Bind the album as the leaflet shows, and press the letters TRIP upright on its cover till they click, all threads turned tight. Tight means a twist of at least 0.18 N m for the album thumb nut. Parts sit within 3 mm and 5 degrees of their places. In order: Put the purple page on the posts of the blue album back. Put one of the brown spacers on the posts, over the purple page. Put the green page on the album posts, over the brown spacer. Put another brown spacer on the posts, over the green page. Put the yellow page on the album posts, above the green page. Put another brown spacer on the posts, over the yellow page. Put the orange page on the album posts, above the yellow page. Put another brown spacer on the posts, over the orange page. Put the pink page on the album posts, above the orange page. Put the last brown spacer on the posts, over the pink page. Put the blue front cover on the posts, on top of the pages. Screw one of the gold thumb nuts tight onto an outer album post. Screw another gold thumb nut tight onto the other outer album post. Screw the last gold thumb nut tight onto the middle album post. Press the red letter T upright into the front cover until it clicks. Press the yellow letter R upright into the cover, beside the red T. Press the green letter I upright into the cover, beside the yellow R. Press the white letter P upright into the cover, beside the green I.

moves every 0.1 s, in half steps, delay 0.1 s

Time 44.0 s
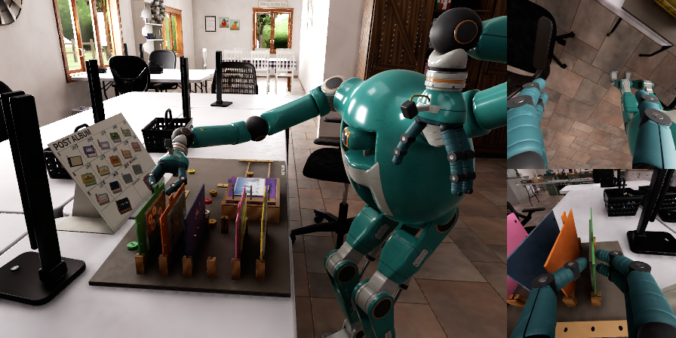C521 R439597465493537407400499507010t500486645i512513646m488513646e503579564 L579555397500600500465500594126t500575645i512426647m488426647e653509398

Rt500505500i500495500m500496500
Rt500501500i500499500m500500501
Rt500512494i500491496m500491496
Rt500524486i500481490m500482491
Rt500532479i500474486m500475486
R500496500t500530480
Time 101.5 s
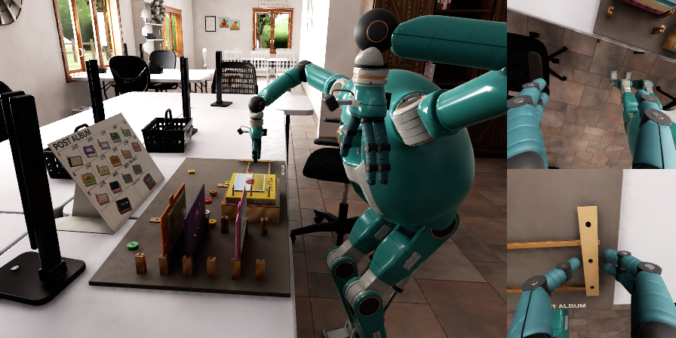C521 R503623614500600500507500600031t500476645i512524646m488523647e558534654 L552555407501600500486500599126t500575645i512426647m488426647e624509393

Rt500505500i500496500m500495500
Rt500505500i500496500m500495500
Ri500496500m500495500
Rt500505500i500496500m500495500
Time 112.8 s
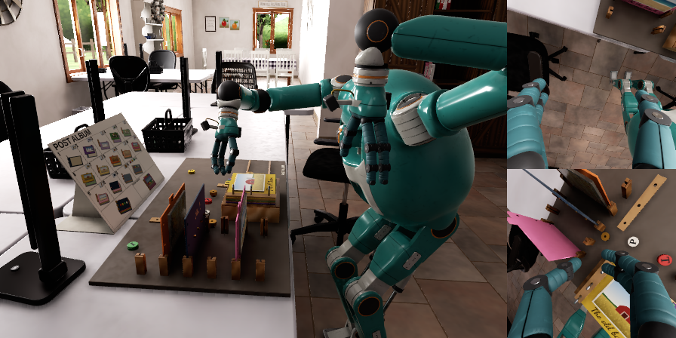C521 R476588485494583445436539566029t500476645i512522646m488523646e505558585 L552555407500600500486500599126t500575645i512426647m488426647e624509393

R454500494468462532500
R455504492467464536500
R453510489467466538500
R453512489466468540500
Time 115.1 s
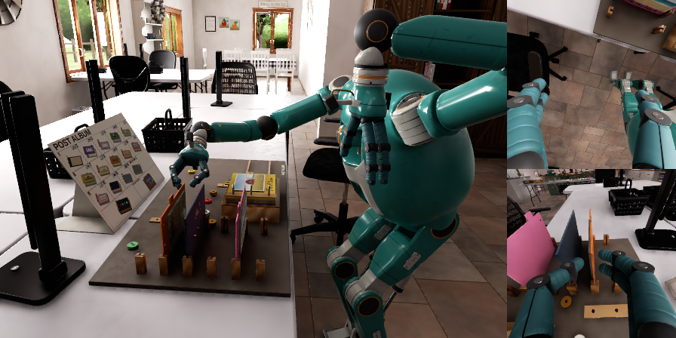C521 R453595471493538408400500507020t500481645i512518646m488518646e512580573 L552555407501600500486500599126t500575645i512426647m488426647e624509393

R497512475t500507498i500494498m500494498
R499510477t500497501i500502500m500502500
R498506483t500497501m500502501
R499504487i500504501
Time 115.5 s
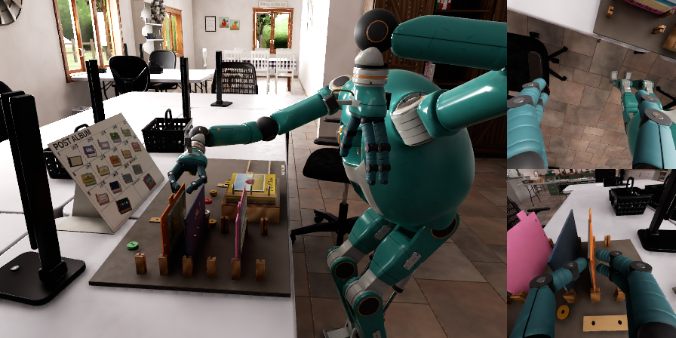C521 R452597465493538408400500507013t500484644i512515645m488515645e512580568 L552555407501600500486500599126t500575645i512426647m488426647e624509393

Rm500502501
hold
hold
Rt500505500i500496500m500495500
hold
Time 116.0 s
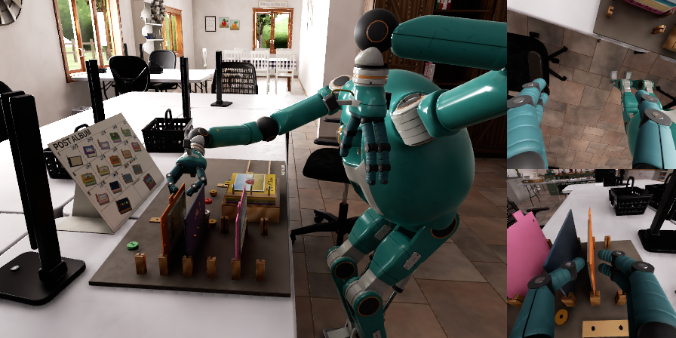C521 R452598464493538408400500507018t500482645i512517646m488517647e513580567 L552555407501600500486500599126t500575645i512426647m488426647e624509393

Ri500496500m500495500
Rt500505500i500496500m500494500
Rt500505500i500496500m500494500
Ri500496500m500494500
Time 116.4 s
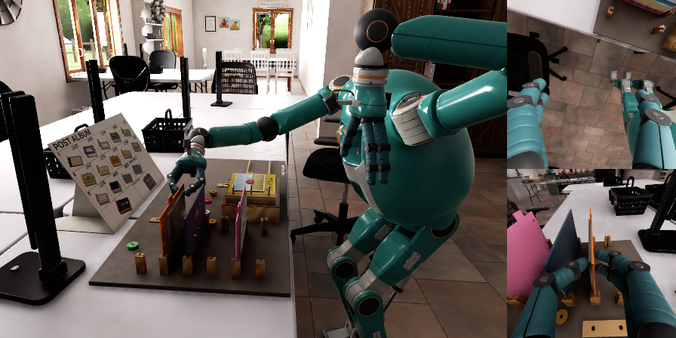C521 R452598464493538408400500507006t500488646i512512646m488511647e513580567 L552555407501600500486500599126t500575645i512426647m488426647e624509393

Rt500499500i500496500m500499499
Ri500495500
Rt500508497i500496498m500493497
Rt500522490i500488494m500483493
Rt500532481i500480489m500475488
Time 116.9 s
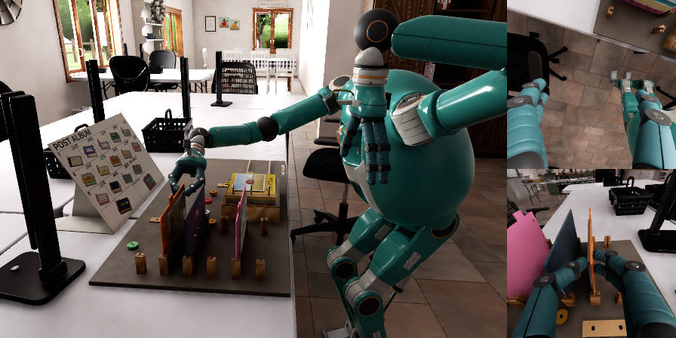C521 R452598464493538408400500507004t500488646i512509646m488509647e513580567 L552555407500600500486500599126t500575645i512426647m488426647e624509393

Rt500533478i500477487m500472485
R500496500t500532479i500476487
R500486500
R500470500t500531480
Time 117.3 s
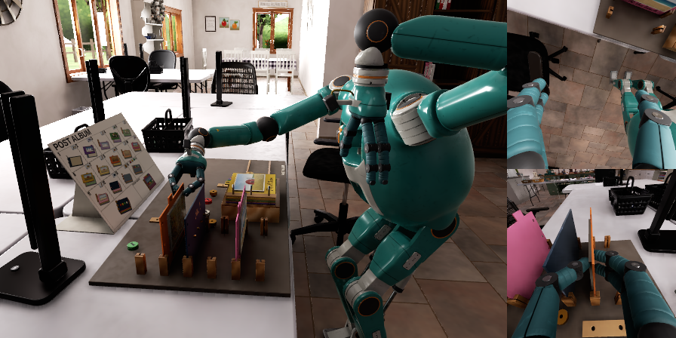C521 R452597464493538408400500507001t500490645i512509646m488509647e512579568 L552555407501600500486500599126t500575645i512426647m488426647e624509393

R500454500
R501440506
R503430515
R504424530
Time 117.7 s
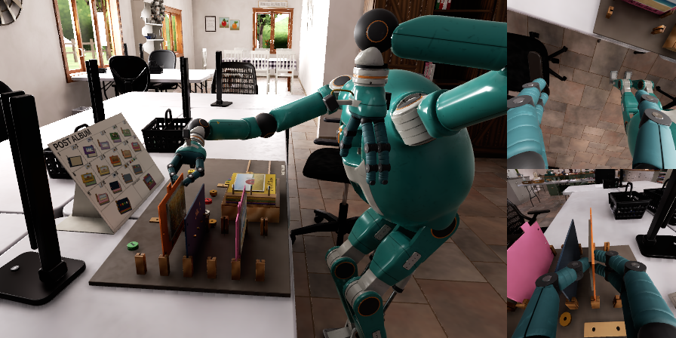C521 R452587465493538408400500508001t500490645i512509646m488509647e510574571 L552555407501600500486500599126t500575645i512426647m488426647e624509393

R504426546
R504432564
R505440577498500498500
R507456588499500496500
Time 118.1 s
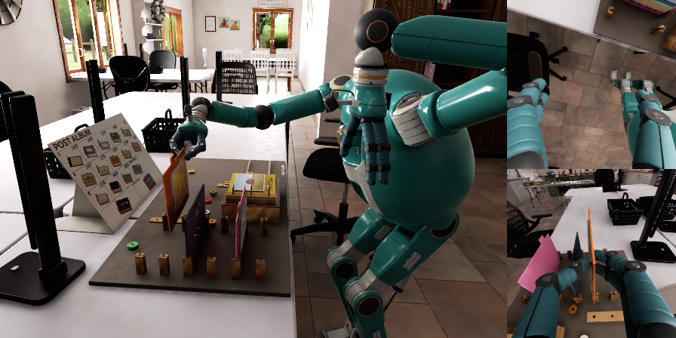C521 R453571476493538408400500508001t500490645i512509646m488509647e508569583 L552555407500600500486500599126t500575645i512426647m488426647e624509393

R507470596497498493500
R507480598498500491500
R509488596496500489500
R517496588496502481500
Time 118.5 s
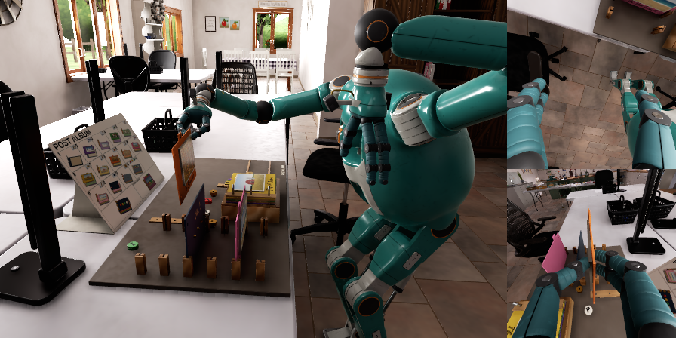C521 R455565497494537407401505509001t500490645i512509646m488509647e511570600 L552555407500600500486500599126t500575645i512426647m488426647e624509393

R524504575495502468500
R530510558495504458500
R537518545495504448500
R543522536495504441500
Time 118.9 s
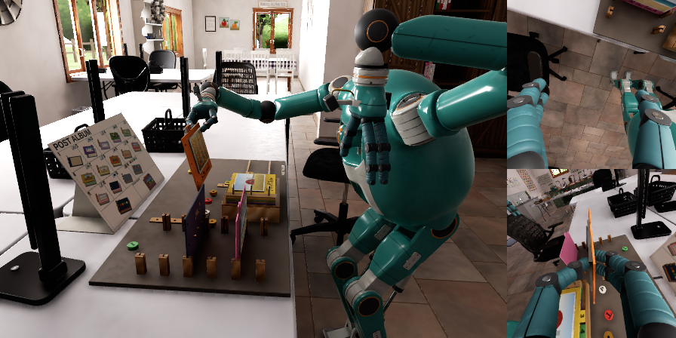C521 R461566512500535406405531511001t500490645i512509646m488509647e516573611 L552555407500600500486500599126t500575645i512426647m488426647e624509393

R545524535496504438500
R545524535498504438500
R544524534500502438500
R544524534501502439500
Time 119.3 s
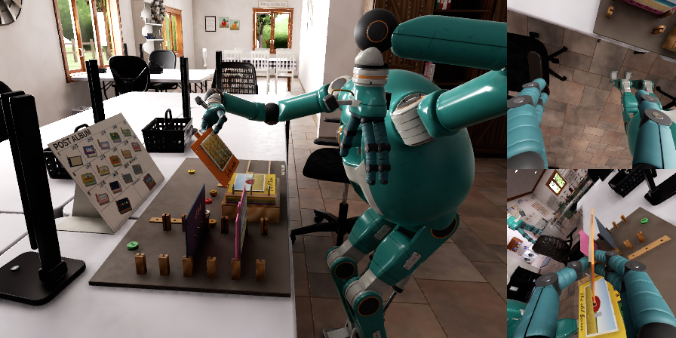C521 R471572519511530405429570513001t500490645i512509646m488508646e521576619 L552555407500600500486500599126t500575645i512426647m488426647e624509393

R544524532503502439500
R542526532503500441500
R539530529504500446500
R534534524504500454500
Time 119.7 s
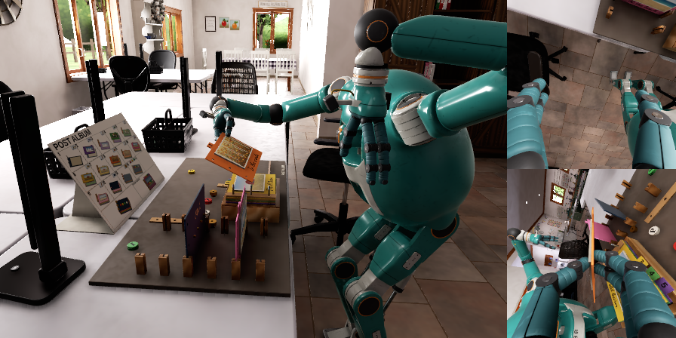C521 R480577527522525406467593516001t500490645i512509646m488508646e527578625 L552555407500600500486500599126t500575645i512426647m488426647e624509393

R527536516504498462500
R522538511505498468500
R517536508504498474500
R513530507502500480500
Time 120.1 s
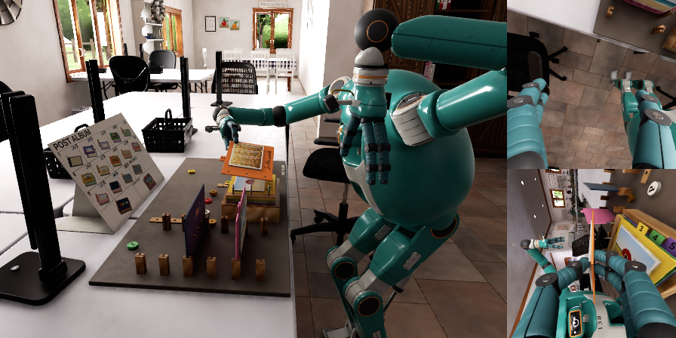C521 R486585530529521407493598520001t500490645i512509646m488508647e530581627 L552555407500600500486500599126t500575645i512426647m488426647e624509393

R509520504501500488500t500531480i500477487m500472484
R504510501501500494500
R502504500
hold
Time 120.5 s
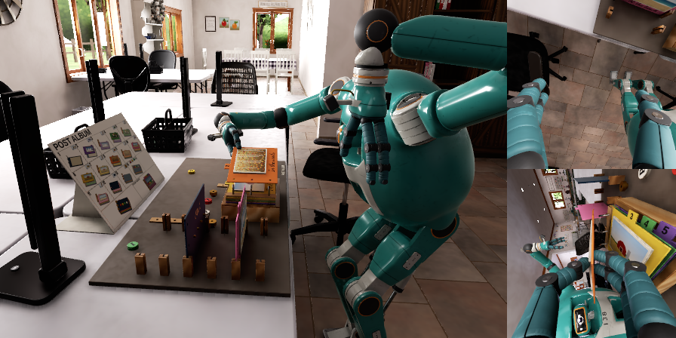C521 R488588531530520407501598521001t500490645i512509646m488508646e531582628 L552555407500600500486500599126t500575645i512426647m488426647e624509393

hold
hold
R498502500498500500500
R498506500
R500512500496500501500
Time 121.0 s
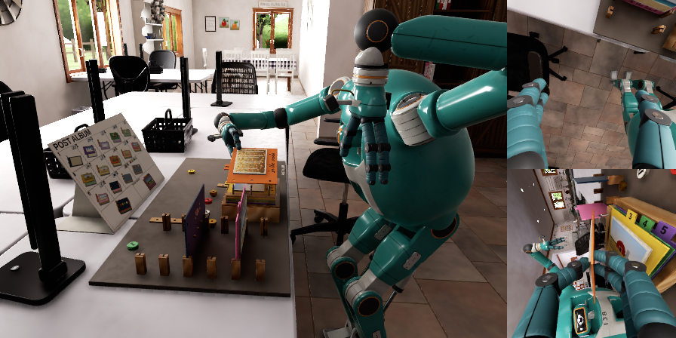C521 R488589531530519407501598521001t500490645i512509646m488508646e531583627 L552555407501600500486500599126t500575645i512426647m488426647e624509393

R500514502494502501500
R500516502494502501500
R500514502494500501500
R500512500
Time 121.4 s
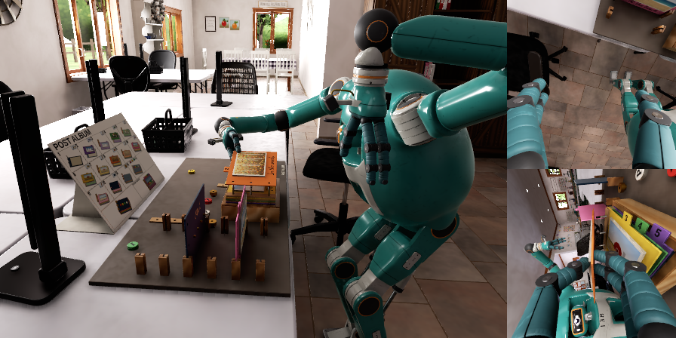C521 R488592531530516406500599517001t500490645i512509646m488508646e533586627 L552555407501600500486500599126t500575645i512426647m488426647e624509393

R500512500
R500510500
R500508500
R500506500
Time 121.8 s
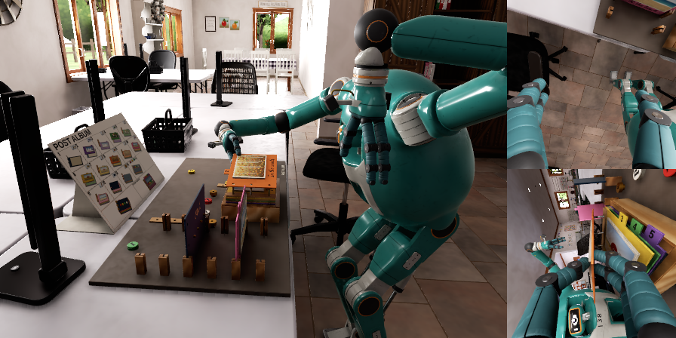C521 R487594531530515406500599516001t500490645i512509646m488508646e533587626 L552555407500600500486500599126t500575645i512426647m488426647e624509393

R500504500
hold
hold
R500502500
R500504500
